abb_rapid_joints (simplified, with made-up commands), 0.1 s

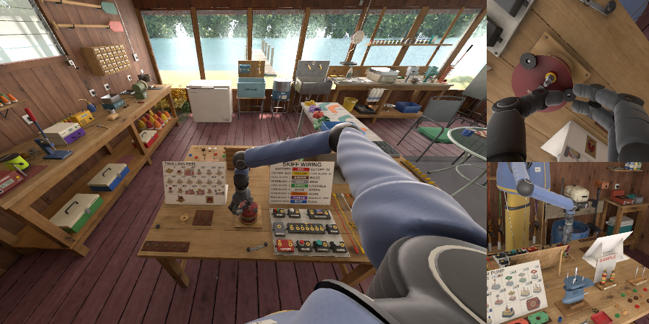R joints 78 44 -104 106 -70 -15 46, 669 -237 104, 0 0 -100, -26 96 0, 13, tips 0 -18 159, 15 17 160, -15 17 160. Torso joints 920. Base. Camera 137 -39 934, 72 -28 -63, -37 -93 0
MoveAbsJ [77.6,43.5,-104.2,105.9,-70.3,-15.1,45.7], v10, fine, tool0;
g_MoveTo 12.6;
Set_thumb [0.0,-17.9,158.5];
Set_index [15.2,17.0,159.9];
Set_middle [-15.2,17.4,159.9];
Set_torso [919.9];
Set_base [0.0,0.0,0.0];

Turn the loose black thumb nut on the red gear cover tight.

MoveAbsJ [76.9,43.7,-103.3,105.8,-70.8,-15.4,58.4], v40, fine, tool0;
g_MoveTo 15.0;
Set_thumb [0.0,-19.4,158.5];
Set_index [15.2,19.0,159.8];
Set_middle [-15.2,19.4,159.8];
Set_base [0.0,0.1,0.0];
